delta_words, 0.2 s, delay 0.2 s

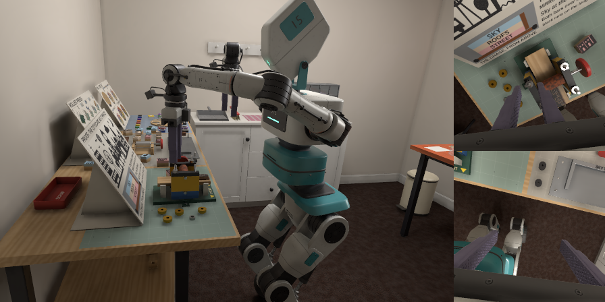R 22 245 1336, 0 100 0, -29 0 96, 128. L -149 327 920, 0 100 0, 13 0 99, 34. Base. Camera 1327, 2 31 95, 100 -5 0

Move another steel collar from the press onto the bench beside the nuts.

L down 37 near 1 tipaway 0
